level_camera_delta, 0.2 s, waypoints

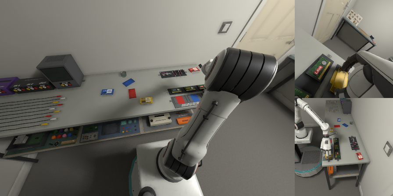R 508 600 536, 3 100 -3, 99 -2 15, 71, tips 21 19 177, 33 105 177, 9 117 178, -14 60 80, -31 60 72. Base. Camera 636, 0 78 63, 100 0 0

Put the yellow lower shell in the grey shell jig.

R501501501499500504485t501512498i500500500m500490498r500500500l501500500 B500500500
